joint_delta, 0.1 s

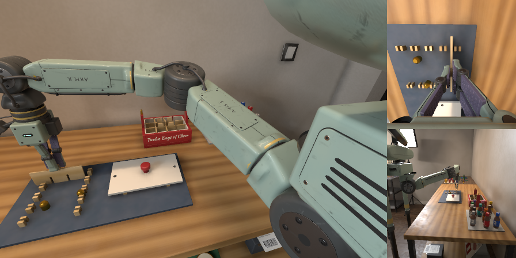R joints -16 106 -92 72 -74 92 -3, 596 490 75, 0 1 -100, 100 1 0, 3. Torso joints 618. Base. Camera 131 222 418, 83 -24 -50, -26 -97 3

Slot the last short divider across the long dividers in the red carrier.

R499505503496504505503497 B500500500
